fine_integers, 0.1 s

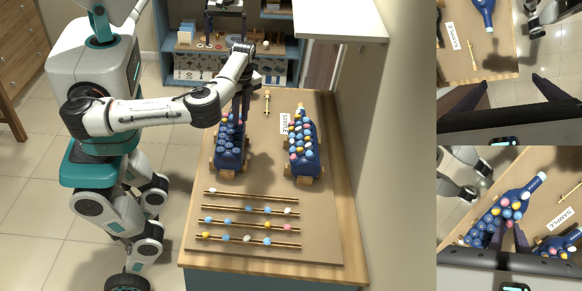R 475 23 156, 0 0 -100, 87 50 0, 25. L 431 383 253, 0 0 -100, -99 12 0, 128. Base. Camera 385 -976 988, 1 72 -69, 100 -1 0
47524,2294,15633,15699,27198,63,2466,43085,38293,25326,-20821,23518,27,12800,0,0,0

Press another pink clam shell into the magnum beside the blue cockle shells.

46414,1612,16233,15697,27189,50,2466,43076,38290,25333,-20819,23517,24,12800,17,-3,-4
